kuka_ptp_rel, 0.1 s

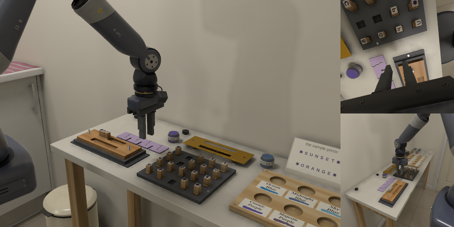R joints 14 43 92 0 45 68, 492 -110 84, 0 0 -100, -99 -14 0, 26. Torso joints 547. Camera -95 -801 493, 66 66 -36, 71 -70 1

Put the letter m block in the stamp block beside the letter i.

PTP_REL {A1 2.40, A2 1.22, A3 -2.69, A4 0.02, A5 1.45, A6 -2.42}
